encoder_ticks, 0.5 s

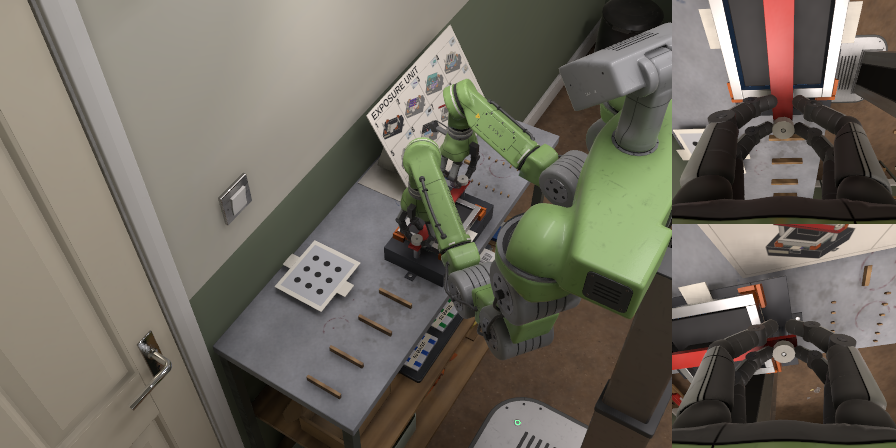R joints 14 -25 90 38 133 130 -143, 472 -298 118, 0 -1 -100, -14 -99 1, 7, tips 18 -14 145, 18 9 144, -18 19 147, -18 -20 147. L joints -37 10 38 67 114 155 148, 454 -88 118, 0 0 -100, -100 5 0, 16, tips 19 17 146, 18 -15 146, -18 -20 147, -18 20 147. Torso joints 787. Base. Camera -134 942 1562, 41 -50 -76, -82 -56 -7
2208,1762,3076,2485,3558,3526,423,7,18,-14,145,18,9,144,-18,19,147,-18,-20,147,1622,2159,2485,2814,3347,3809,3738,16,19,17,146,18,-15,146,-18,-20,147,-18,20,147,787,0,0,2048

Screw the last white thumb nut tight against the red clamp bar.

2236,1774,2972,2629,3496,3617,1065,22,18,-19,147,18,19,147,-18,17,147,-18,-16,146,1621,2045,2660,2726,3400,3746,3057,20,19,18,146,18,-18,146,-18,-16,146,-18,16,147,787,0,0,2048
